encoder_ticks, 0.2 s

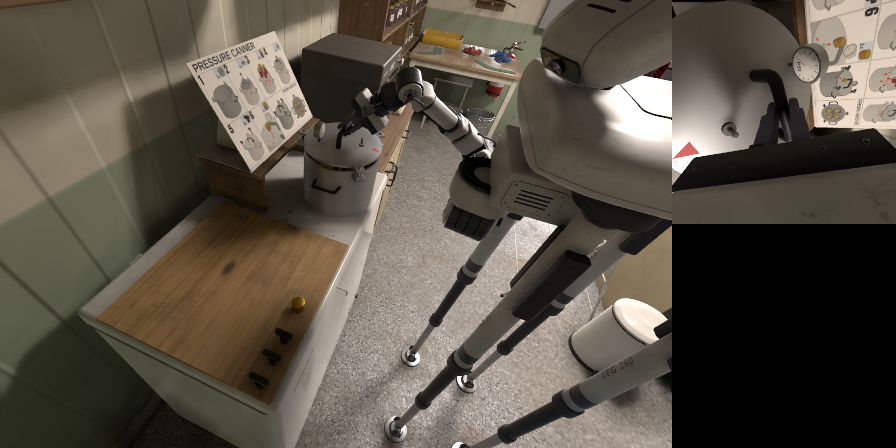R joints 98 81 -53 133 -95 86 -61, 626 -206 1103, 70 0 -72, 72 2 70, 16. Torso joints 612. Base. Camera 380 607 1528, 20 -69 -69, -93 -36 9
3166,2969,1447,3558,966,3024,1358,16,612,0,0,2048

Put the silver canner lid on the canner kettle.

3175,2953,1433,3569,955,3019,1363,0,612,0,0,2048
